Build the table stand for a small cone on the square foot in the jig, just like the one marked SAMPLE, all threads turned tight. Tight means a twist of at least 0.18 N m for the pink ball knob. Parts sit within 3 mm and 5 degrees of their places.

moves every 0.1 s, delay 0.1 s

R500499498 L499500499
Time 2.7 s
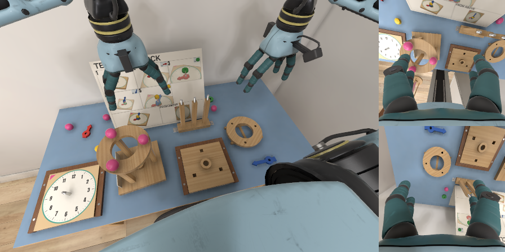C557 R554568336500600500407500462112t519434631i519566631m481566631r481434631e612529287 L470563316499600500593501537112t519566631i519434631m481434631r481566631e412519267 E477557

B500500495
B502499482
L500499498 B503498464
B504497448
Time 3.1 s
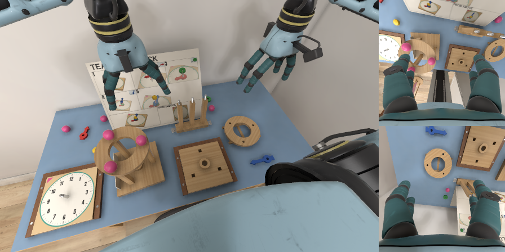C557 R555568336500600500407500462112t519434631i519566631m481566631r481434631e612529288 L470563317500600500593500537112t519566631i519434631m481434631r481566631e413519268 E477557

R501500500 B505496437
B506496431
B506496430
B505496436
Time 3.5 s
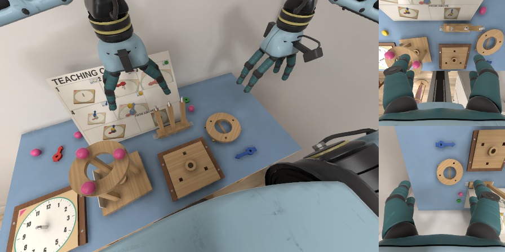C557 R554568336499600500407499462112t519434631i519566631m481566631r481434631e610529290 L470563316499600500593501537112t519566631i519434631m481434631r481566631e411519265 E477557

B505497447
B503498462
B502499479
hold
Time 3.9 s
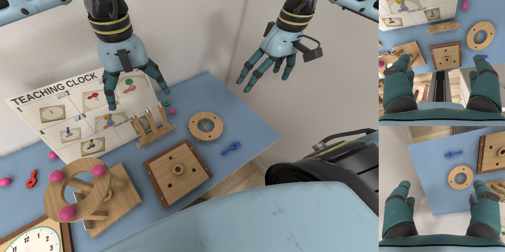C557 R554568335499600500407499462112t519434631i519566631m481566631r481434631e611529288 L470563316499600500593501537112t519566631i519434631m481434631r481566631e412519266 E477557

hold
L499500499
hold
hold
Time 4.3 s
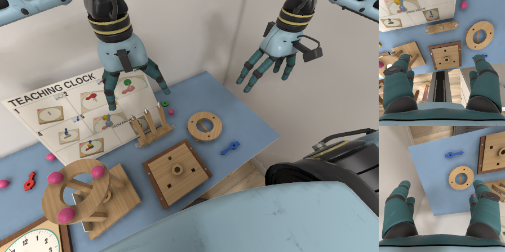C557 R554568336500600500407500462112t519434631i519566631m481566631r481434631e612529287 L470563316499600500593501537112t519566631i519434631m481434631r481566631e413519267 E477557

R500501499 L500501499
R499506498e499505500 L499506498e500507500
R499514498e499514500 L499515498e500516500
R499524498e500524500 L499524498e500525501
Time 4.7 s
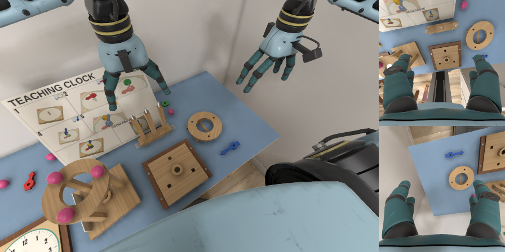C557 R554568336500600500407500462112t519434631i519566631m481566631r481434631e612528287 L470563316499600500593501537112t519566631i519434631m481434631r481566631e412519268 E477557

R500531499e500530501 L499531499e500530501
R500534499e501533501 L500534499e500532501
R500531499e500531500 L500531499e500531501
R500524498e499525500 L499524499e501527500
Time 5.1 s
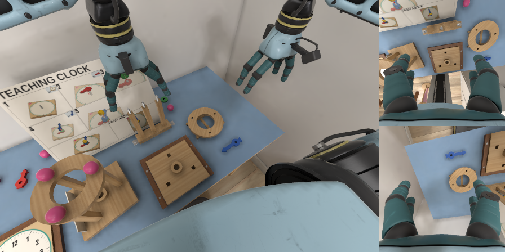C557 R554569336500600500407499462112t519434631i519566631m481566631r481434631e612530288 L470564316499600500593501537112t519566631i519434631m481434631r481566631e412520268 E477557

Re499515500 Le502518500
hold
hold
hold
